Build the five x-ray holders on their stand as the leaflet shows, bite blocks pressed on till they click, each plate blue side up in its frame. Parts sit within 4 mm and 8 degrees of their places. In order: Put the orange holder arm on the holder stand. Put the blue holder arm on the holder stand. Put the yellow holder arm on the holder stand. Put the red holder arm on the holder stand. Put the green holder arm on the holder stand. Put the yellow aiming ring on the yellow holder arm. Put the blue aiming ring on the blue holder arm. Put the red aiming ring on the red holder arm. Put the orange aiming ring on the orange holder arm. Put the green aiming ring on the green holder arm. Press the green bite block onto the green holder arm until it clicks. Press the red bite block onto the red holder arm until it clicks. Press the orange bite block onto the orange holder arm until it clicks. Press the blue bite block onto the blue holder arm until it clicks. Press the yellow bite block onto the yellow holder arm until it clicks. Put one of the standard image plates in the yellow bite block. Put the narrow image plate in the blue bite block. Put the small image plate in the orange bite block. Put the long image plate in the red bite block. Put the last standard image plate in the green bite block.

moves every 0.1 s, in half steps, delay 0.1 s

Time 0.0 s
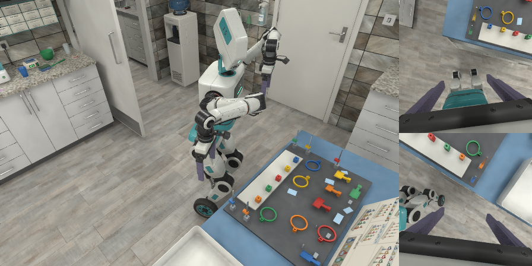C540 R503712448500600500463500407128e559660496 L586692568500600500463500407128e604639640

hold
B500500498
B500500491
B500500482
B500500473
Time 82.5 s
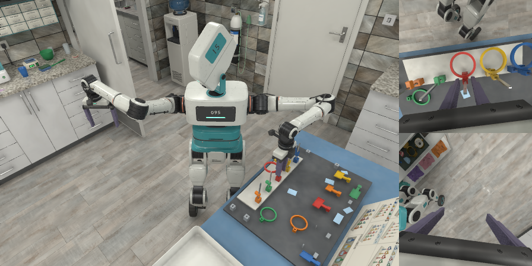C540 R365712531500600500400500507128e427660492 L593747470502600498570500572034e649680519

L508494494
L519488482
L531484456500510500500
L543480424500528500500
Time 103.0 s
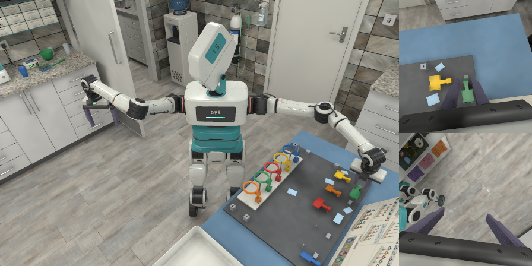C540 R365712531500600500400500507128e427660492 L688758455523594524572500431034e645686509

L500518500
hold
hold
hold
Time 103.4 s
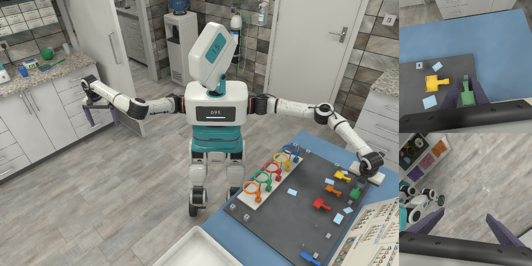C540 R365712531500600500400500507128e427660492 L688761455523594524572500431034e645687509

L500500500500500498466
hold
L500500500500500500500
hold
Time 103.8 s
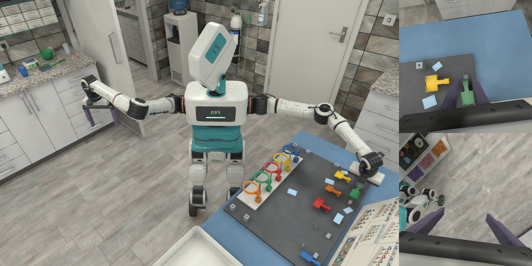C540 R365712531500600500400500507128e427660492 L688761455524594524572499431026e646687509

hold
hold
L500492500
L498476500
L484456498500504500500
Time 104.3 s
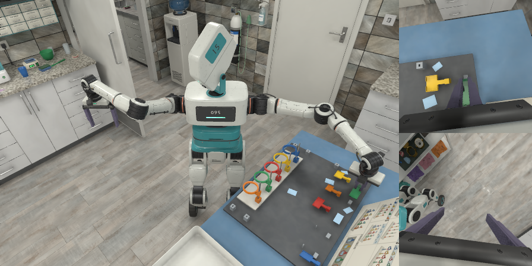C540 R365712531500600500400500507128e427660492 L688760455524594524572499431015e646686509

L463440499501512502500
L438442501503522505500
L413454502505532505500
L399466502507538506500
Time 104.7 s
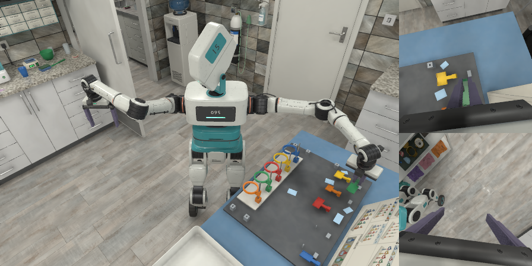C540 R365712531500600500400500507128e427660492 L678748455525595521563501422015e648684516

L391470500508542508500
L391472500507544512500
L389472500505546514500
L388472502505550514500
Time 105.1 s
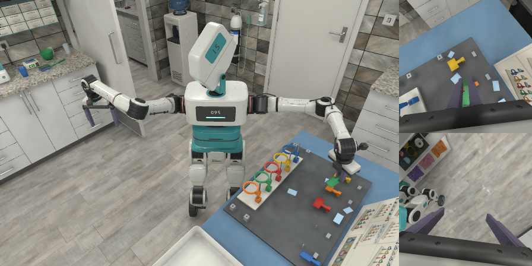C540 R365712531500600500400500507128e427660492 L654741455526595517534507406015e649683518

L387472499505550514500
L387472499505550514500
L387472499503550515500e488476483
L385472499502550517500e484472480
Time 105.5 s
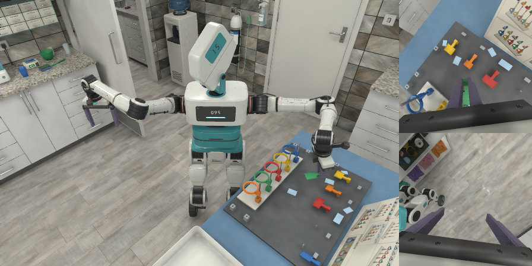C540 R365712531500600500400500507128e427660492 L630735455523597509496511401015e647679515

L385472499502550517500e481472475
L385472499500548516500e478472472
L383472498500546516500
L385470499500544516500
